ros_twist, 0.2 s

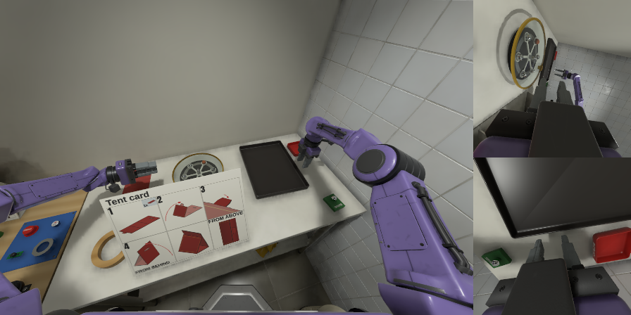R 665 -331 87, 0 0 -100, 97 23 0, 38. L 567 355 158, 46 -86 -23, 11 -21 97, 24. Base. Head 0 46. Camera 131 1 671, 70 0 -72, 0 -100 0

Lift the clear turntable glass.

right_twist: {linear: {x: 0.000, y: 0.000, z: 0.000}, angular: {x: 0.00, y: 0.00, z: 0.00}}
right_gripper: {position: 0.038}
left_twist: {linear: {x: 0.011, y: -0.019, z: -0.116}, angular: {x: 0.00, y: 0.00, z: -0.04}}
left_gripper: {position: 0.024}
cmd_vel: {linear: {x: 0.000, y: 0.000}, angular: {z: 0.00}}
head: {pan: 0.00, tilt: 0.00}
